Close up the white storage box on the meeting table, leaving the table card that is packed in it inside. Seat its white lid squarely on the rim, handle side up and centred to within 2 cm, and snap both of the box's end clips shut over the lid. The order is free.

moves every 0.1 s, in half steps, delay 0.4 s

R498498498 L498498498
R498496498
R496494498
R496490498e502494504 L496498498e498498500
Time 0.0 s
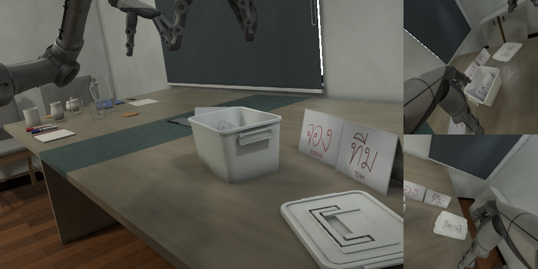C515 R503502415500600500598500483104t509490633i525612635m507613635r489613631e432465345 L462505518500600500402500518104t509510633i525388635m506387635r489387631e381509562

R496484498e502488504
R498480498e502484504 Le496496500
R498478498e502482506 Le496496500
R498474498e500478506 L498500498e496494500
R496472498e500476504 Le494494500
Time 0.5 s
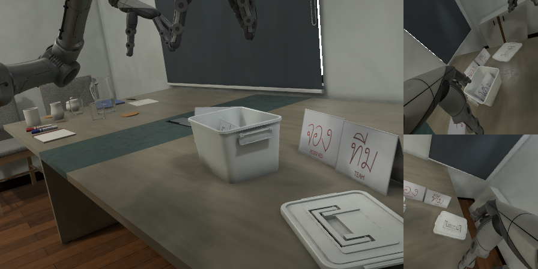C515 R503501415500600500598500483104t509490633i525612635m507613635r489613631e432464345 L462505518500600500402500518104t509510633i525388635m506387635r489387631e381509562

R496466498e502472504 Le494492500
R496464498e502468504 Le492490501
R498462498e502466506 Le490490501
R498460498e500464506 Le490490499
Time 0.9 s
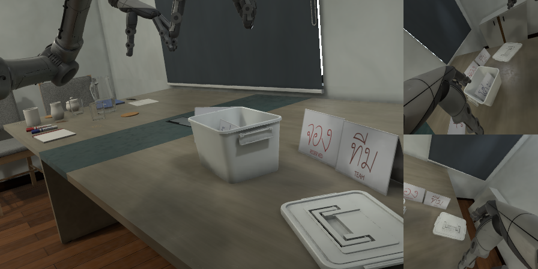C515 R503496415500600500598500483104t509490633i525612635m507613635r489613631e432459345 L462505518500600500402500518104t509510633i525388635m506387635r489387631e380508562

R496458498e500462506 Le490488499
R496456496e500462504 Le490488499
R498454496e500462506 Le490488499
R498454498e501464508 Le490488497
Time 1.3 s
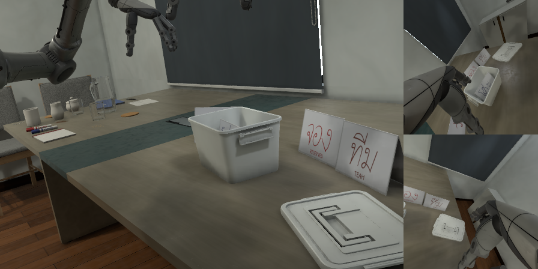C515 R503489415500600500598500483104t509490633i525612635m507613635r489613631e433452345 L462505518500600500402500518104t509510633i525388635m506387635r489387631e378506562

R496454498e501464508 Le490486497
R496456498e500464506 Le490486497
R498458498e502464506 Le490486497
R498458498e502462506 Le488484497
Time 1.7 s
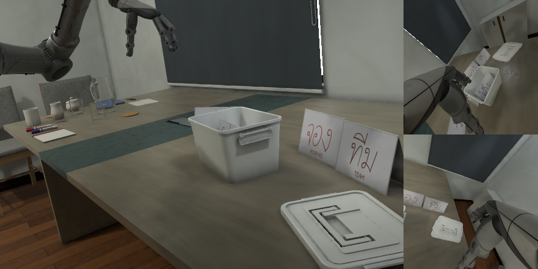C515 R503479415500600500598500483104t509490633i525612635m507613635r489613631e432442345 L462505518500600500402500518104t509510633i525388635m506387635r489387631e375504562

R496460498e502462504 Le488484495
R496460498e502462504 Le488484495
R498462496e502462504 Le488484495
R498464496e502464504 Le490482495
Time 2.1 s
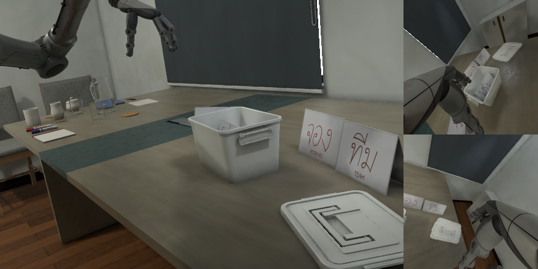C515 R503470415500600500598500483104t509490633i525612635m507613635r489613631e432434345 L462505518500600500402500518104t509510633i525388635m506387635r489387631e373501561

R496466498e502470504 Le490484495
R496470498e502474504 Le492486495
R496474498e502478506 Le496490496
R498478498e502482506 L498496498e498490496
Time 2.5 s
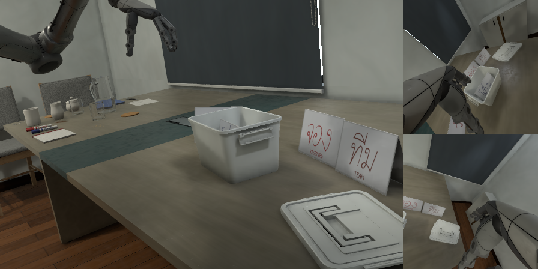C515 R503461415500600500598500483104t509490633i525612635m507613635r489613631e432424345 L462505518500600500402500518104t509510633i525388635m506387635r489387631e370497560

R498480498e502486506 Le498492498
R496484498e500490506
R496490498 L496496498
hold
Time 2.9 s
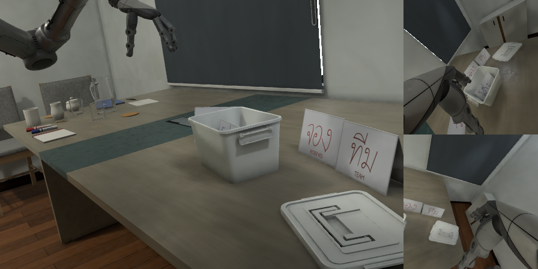C515 R503455415500600500598500483104t509490633i525612635m507613635r489613631e432418345 L462505518500600500402500518104t509510633i525388635m506387635r489387631e367494559

hold
L513504477t500499500i500501500m500501500r500501500
L527514454500498500500t501496501i500504501m500505500r500505500
R498498496 L540522435500496498500t501493501i500507501m500508500r500508500
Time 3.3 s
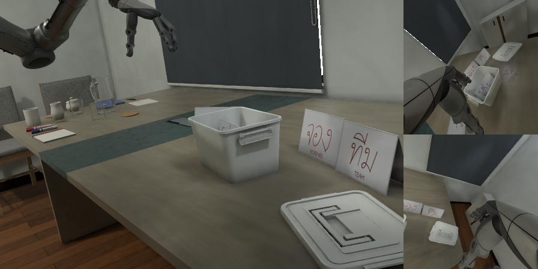C515 R503452415500600500598500483104t509490633i525612635m507613635r489613631e432415345 L462505518500600500402500518104t509510633i525388635m506387635r489387631e366493559

L547528425500494498500t502490500i500510500m500510500r500510500
L551530419500494498500t502489500i500511500m500510500r500510500e585512477
L553530416500494498500t502491500i500509499m500505500r500505500e590526466
L553532414500494498500t501497500i500503500m500505500r500505500
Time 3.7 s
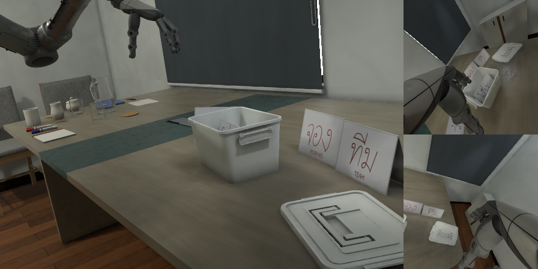C515 R503452415500600500598500483104t509490633i525612635m507613635r489613631e432415345 L465507513499600500401499517103t509508633i525389635m506389635r489388631e371492559

L554534412500494498500i500499500m500501500r500505500
L554532412500494496500t500489500i500504500m500504500r500504500
L555532414500494496500t500499500i500501500m500501500r500501500
L553532414498496498500t500495500i500503500m500502500r500501500
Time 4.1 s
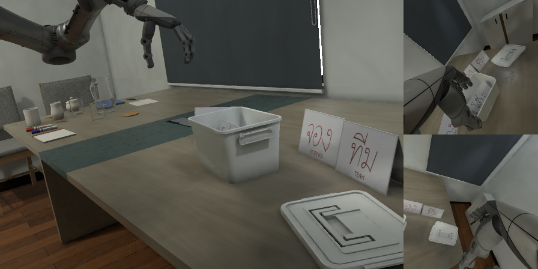C515 R503452415500600500598500483104t509490633i525612635m507613635r489613631e432415345 L477514496499600500401499512078t511496634i525402636m506401635r489400631e389494554

L553532414498496498500t499504500i500499500m500502500
L553532414500494498500i500501500
L553532414500494498500m500501500
L554532412500494496500
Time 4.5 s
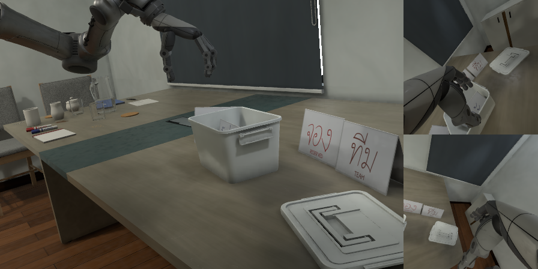C515 R503452415500600500598500483104t509490633i525612635m507613635r489613631e432415345 L489522478500600501400500507068t512489634i525406635m506404635r489404631e408503541

L554532412500494496500
L553534414500494498500
L553534414500494498500
L553538416500494496500
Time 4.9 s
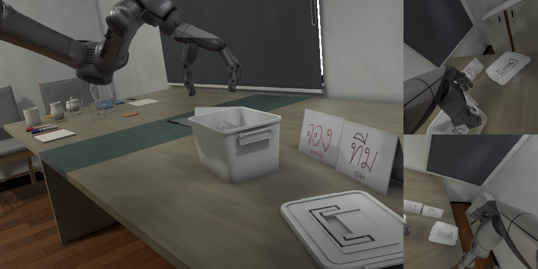C515 R503452415500600500598500483104t509490633i525612635m507613635r489613631e432415345 L501530460500600500400500503071t511493634i525406636m506405635r489405631e423510524

L551544419500494496500
L547550421500494498500
L545558427500494498500
L542568433500494496500
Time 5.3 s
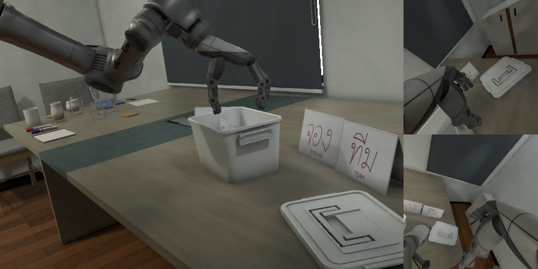C515 R503452415500600500598500483104t509490633i525612635m507613635r489613631e432415345 L514538441500600500400500499071t511493634i525406636m506405635r489405631e433514505

L538574437e511506423
L533582446500496496500e507504425
L527586454500494496500e501508424
L522586463e497508426
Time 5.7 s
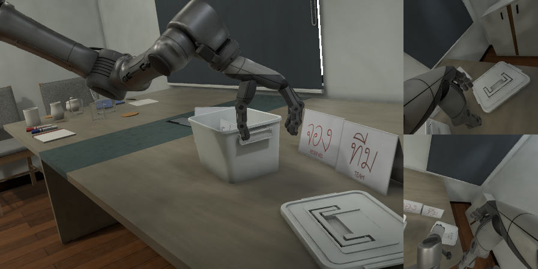C515 R503452415500600500598500483104t509490633i525612635m507613635r489613631e432415345 L525550424500600501400500494071t511493634i525406636m506405635r489405631e440516486

L516582469500496496500e496506430
L511564479
L503544488498498498500
L500522496
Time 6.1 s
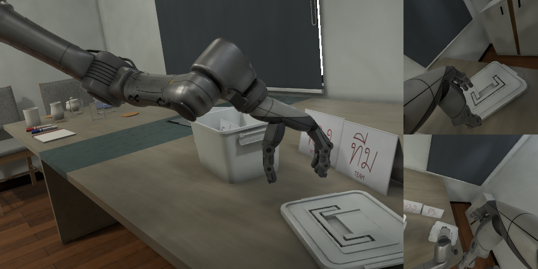C515 R503452415500600500598500483104t509490633i525612635m507613635r489613631e432415345 L533568413501600501400501490071t511493634i525406636m506405635r489405631e441518470

hold
hold
hold
hold
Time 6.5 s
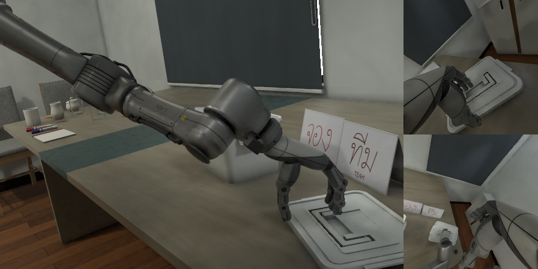C515 R503452415500600500598500483104t509490633i525612635m507613635r489613631e432415345 L537583408501600501401501488071t511493634i525406636m506405635r489405631e440519459

hold
L496496498
hold
L496496498
hold
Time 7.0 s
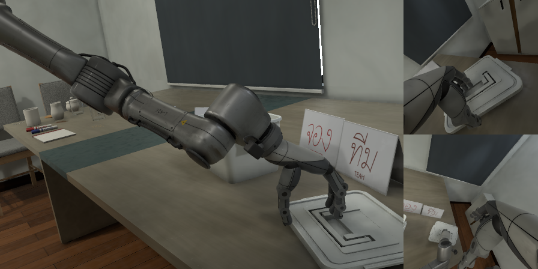C515 R503452415500600500598500483104t509490633i525612635m507613635r489613631e432415345 L537584408502600500401502488071t511493634i525406636m506405635r489405631e440519458

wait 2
L498506500
L498516502
L498520500
L498520500
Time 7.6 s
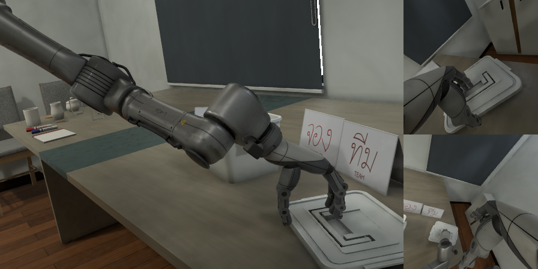C515 R503452415500600500598500483104t509490633i525612635m507613635r489613631e432415345 L536583407502600500401502488071t511493634i525406636m506405635r489405631e440519458

L498514500
L496506500
hold
hold
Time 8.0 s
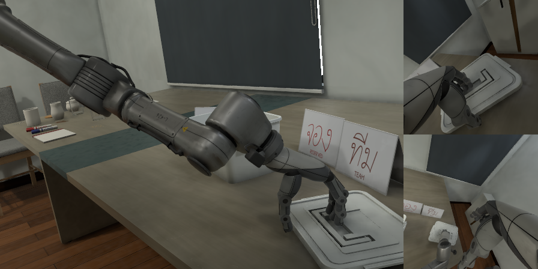C515 R503452415500600500598500483104t509490633i525612635m507613635r489613631e432415345 L537587407502600500401502488071t511493634i525406636m506405635r489405631e439519457

hold
L498502500i500501500m500502500r500502500
Lt501496500i500505500m500505500r500505500
L496502498t501493500i500508500m500508501r500508500
Lt502490500i500511500m500511501r500510500
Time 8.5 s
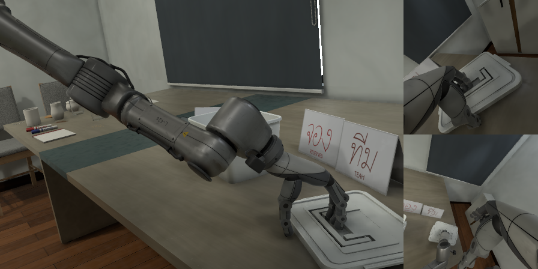C515 R503452415500600500598500483104t509490633i525612635m507613635r489613631e432415345 L537589408502600500401502488071t511493634i525406636m506405635r489405631e439520455

Lt502490500i500512500m500512500r500511500
L494504500t500502500i500499500m500512500
Lt500497500i500501500m500499500r500501500
Lt501486498i500505499m500499499r500501500
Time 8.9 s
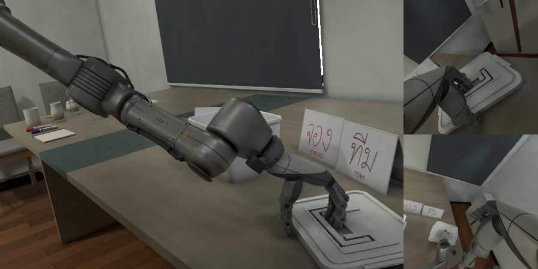C515 R503452415500600500598500483104t509490633i525612635m507613635r489613631e432415345 L537589407503600500401503488065t512490634i525409636m506408635r489410631e439520455

Lt502476497i499511498m500500499r500501500
Lt502475496i499513498m500503499
Lt502476496i499513498m500507499r500503499
Lt502476497
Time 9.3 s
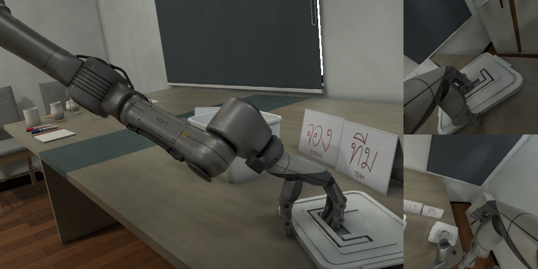C515 R503452415500600500598500483104t509490633i525612635m507613635r489613631e432415345 L537589407503600500401503488060t512490634i525414636m506416635r489416632e439520455

Lt502476497
Lt502477497
Lt502476497
Lt502476497
L496502502t502476497
L496492502t502476497
L496478502t502476497
L498458500500498500500t502476497
L496440500t502476496
L496420498t502476496
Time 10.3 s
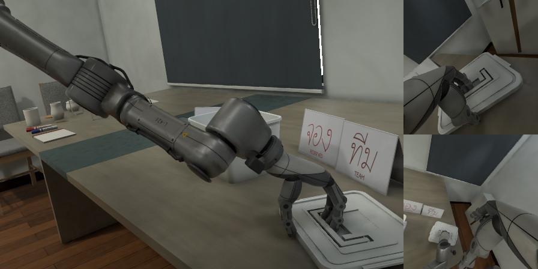C515 R503452415500600500598500483104t509490633i525612635m507613635r489613631e432415345 L537589407503600500401503488056t512487634i525415635m506415635r489415631e439520455

L496406498500498502500t502477496e521472519
L496400502t501477497e523468521
L495396510502498500500t501477497e521470523
L487400521502496500500t501477497e518476529
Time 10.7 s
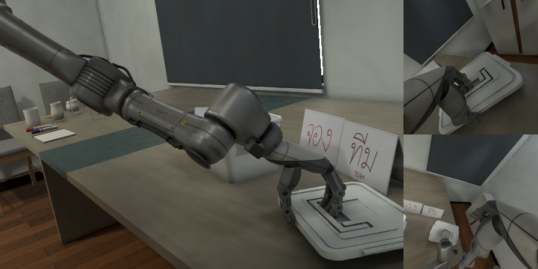C515 R503452415500600500598500483104t509490633i525612635m507613635r489613631e432415345 L537581408503600500401503487056t512487634i525415635m506415635r489415631e440519459

L482404535500496502500t501477497
L475416554500496502500t501477497
L470432568500494502500t501477497
L465452580500492502500t501477497
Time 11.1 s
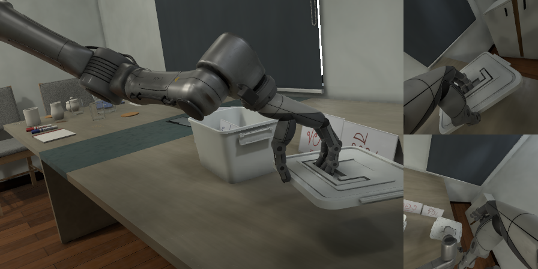C515 R503452415500600500598500483104t509490633i525612635m507613635r489613631e432415345 L536560409503600500401503486056t512487634i525415635m506415635r489415631e444514466

L462466589500492502500t501477497
L460482593502492502500t501477497e475508574
L460494595502494502500t501477497e471506576
L458500595500494504500t501477497e465510572
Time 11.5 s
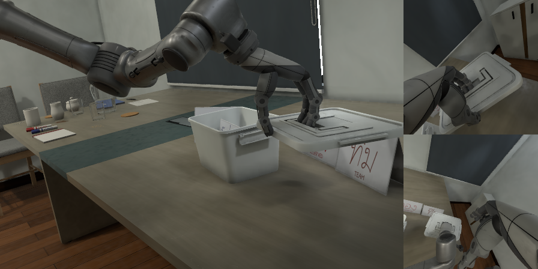C515 R503452415500600500598500483104t509490633i525612635m507613635r489613631e432415345 L531543420502600500402502482056t512487634i525415635m506415635r489416631e444513478

L458502595500492504500t501477497e460510571
L458502593500492502500t501477497e458506569
L458502593502492502500t501477497
L458502595502492502500t501477497
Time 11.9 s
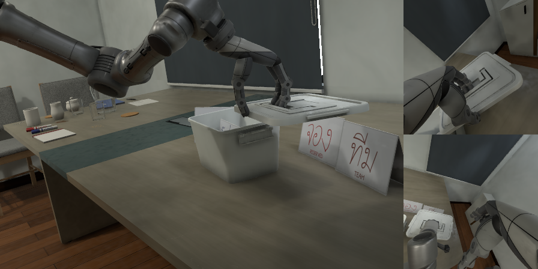C515 R503452415500600500598500483104t509490633i525612635m507613635r489613631e432415345 L523538440502600500403502477056t512487634i525415635m506415635r489416631e438515495

L460502595500494502500t501477497
L460500595500494502500t501477497
L458500593502492500500t501477497
L458502591502492500500t501477497e444486562
